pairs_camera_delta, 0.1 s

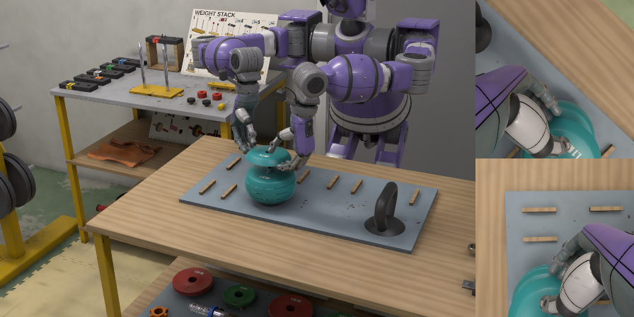R 31 -36 1617, 29 90 -32, -35 42 84, 30, tips 15 24 124, 21 70 125, 4 69 125, -12 70 121. L 100 -2 1538, -58 46 67, -51 -85 13, 30, tips 15 -24 125, 21 -69 125, 4 -69 125, -13 -70 122. Base. Camera 831, -4 -90 -43

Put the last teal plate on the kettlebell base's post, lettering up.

R: position x=+7 y=+3 z=-10 rotation rx=-1.1 ry=+0.3 rz=-0.5 grip=-15 thumb thumb_x=+0 thumb_y=+0 thumb_z=+0 middle middle_x=+0 middle_y=-9 middle_z=-2 ring ring_x=+0 ring_y=-10 ring_z=-3 | L: position x=-2 y=+1 z=+0 rotation rx=+0.5 ry=-0.4 rz=+0.6 grip=-15 thumb thumb_x=+0 thumb_y=+0 thumb_z=-1 index index_x=+0 index_y=+0 index_z=+0 middle middle_x=+0 middle_y=+9 middle_z=-2 ring ring_x=+1 ring_y=+11 ring_z=-3 | base forward=+0 left=+0 turn_left=+0.0
